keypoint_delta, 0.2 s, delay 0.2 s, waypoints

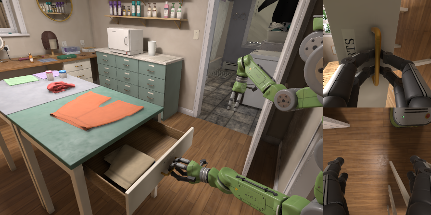R 469 444 964, 0 100 0, -57 0 -82, 126, tips 18 -74 147, 18 74 147, -18 74 147, -18 -74 147. L 78 613 607, -79 31 54, 26 95 -17, 0, tips 18 6 145, 18 -4 144, -18 -3 144, -18 3 145. Base. Camera 653, 2 45 89, 100 -5 0

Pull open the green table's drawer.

R501500500500499500500499500 L515498492498501498498501497t500472481i500535472m500535472r500464472 B500500500
